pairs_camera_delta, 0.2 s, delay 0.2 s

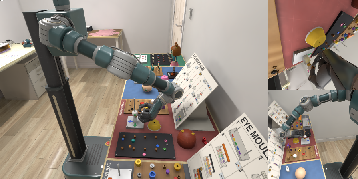R 15 124 862, -95 8 30, -5 92 -38, 2, tips 17 33 107, 18 57 108, 7 44 63, -10 43 56, -22 42 51. Base. Camera 615, -4 -85 -52

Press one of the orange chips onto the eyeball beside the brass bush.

position x=+4 y=+0 z=+0 grip=-2 thumb thumb_x=+0 thumb_y=+6 thumb_z=-3 index index_x=+1 index_y=-6 index_z=-3 middle middle_x=+0 middle_y=+0 middle_z=+0 ring ring_x=+0 ring_y=+0 ring_z=+0 little little_x=+1 little_y=+0 little_z=+0 | base forward=+0 left=+0 turn_left=+0.0
